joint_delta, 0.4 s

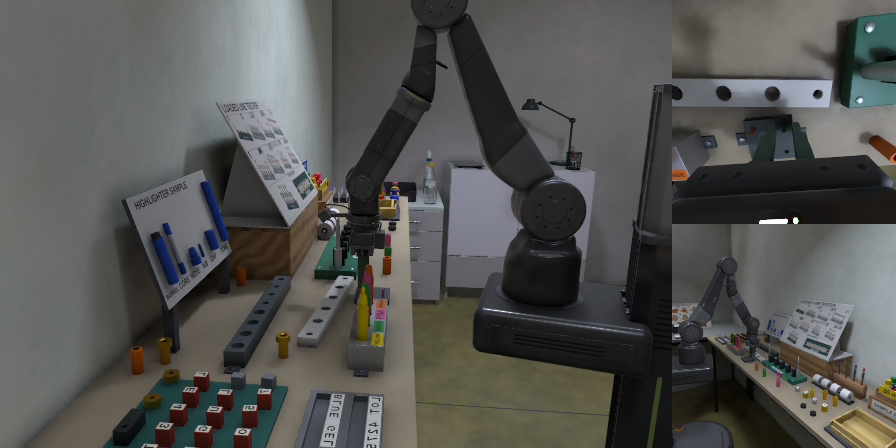R joints -14 38 113 0 29 0, 422 24 32, 0 0 -100, 25 -97 0, 22. Torso joints 443. Base. Camera 54 1136 437, 35 -91 -23, -93 -36 0

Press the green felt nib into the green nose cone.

R501500499500501499478 B500500500
